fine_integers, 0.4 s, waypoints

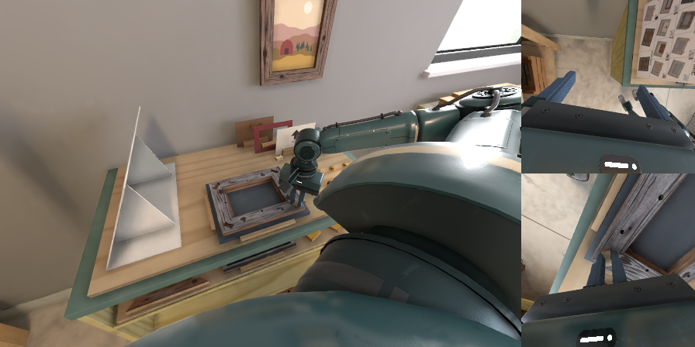R 286 -412 55, 2 -1 -100, 94 35 2, 13. L 594 255 416, 29 -19 -94, -56 -83 -1, 110. Base. Head -45 42. Camera 86 -57 522, 53 -53 -67, -71 -71 0
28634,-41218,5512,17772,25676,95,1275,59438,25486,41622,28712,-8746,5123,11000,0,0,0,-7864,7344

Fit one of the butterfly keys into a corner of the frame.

28508,-41199,4372,18003,25754,-18,0,59649,25325,41622,28730,-8750,5090,11000,6,10,0,-7841,7340
